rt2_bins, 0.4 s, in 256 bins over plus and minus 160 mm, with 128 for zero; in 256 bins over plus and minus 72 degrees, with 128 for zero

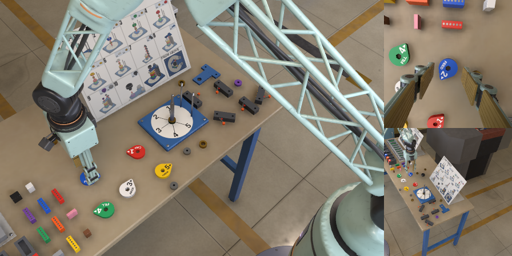R 689 379 861, 0 0 -100, 100 -7 0, 62. Camera 85 585 1860, 41 -43 -80, -68 -73 5

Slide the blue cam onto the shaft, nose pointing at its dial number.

0 128 127 116 128 128 128 165
